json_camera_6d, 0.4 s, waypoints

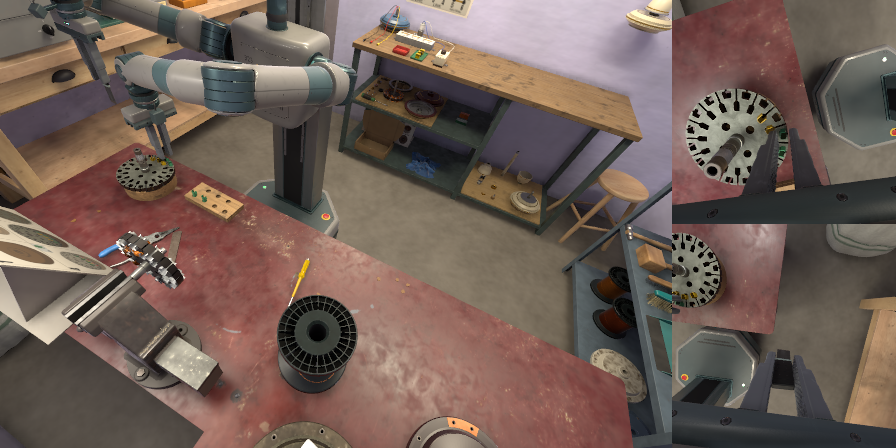R -729 -455 960, -13 64 75, -88 -43 21, 25. L -544 -226 982, -13 65 75, 57 -57 59, 17. Base. Camera 747, 13 -65 -75
{"right": {"position": [-0.729, -0.455, 0.960], "rotation": [-0.461, 0.634, -0.621, -0.878, -0.428, 0.214], "gripper": 0.025}, "left": {"position": [-0.544, -0.226, 0.982], "rotation": [-0.813, -0.501, 0.297, 0.569, -0.571, 0.592], "gripper": 0.017}, "base": [0.000, 0.000, 0.000]}

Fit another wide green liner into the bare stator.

{"right": {"position": [-0.729, -0.456, 0.959], "rotation": [-0.461, 0.634, -0.621, -0.878, -0.428, 0.214], "gripper": 0.016}, "left": {"position": [-0.538, -0.228, 0.994], "rotation": [-0.812, -0.502, 0.297, 0.569, -0.571, 0.592], "gripper": 0.017}, "base": [0.000, 0.000, 0.000]}
